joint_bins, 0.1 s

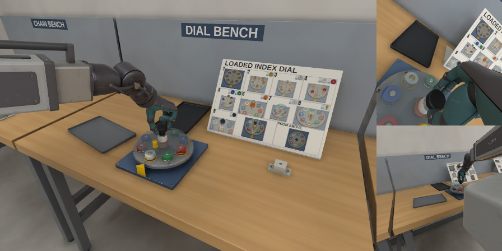R joints 20 79 49 10 -44 -15, 648 -179 117, -1 1 -100, 99 -17 -1, 31, tips 15 24 122, 24 71 123, 6 70 123, -8 28 65, -17 31 57. Torso joints 698. Base. Camera 138 -590 494, 74 45 -50, 50 -86 -3

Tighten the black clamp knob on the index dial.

120 128 130 90 119 192 44 128 128 128 128 128 128 128 128 128 128 128 128 128 128 128 128 128 128 128
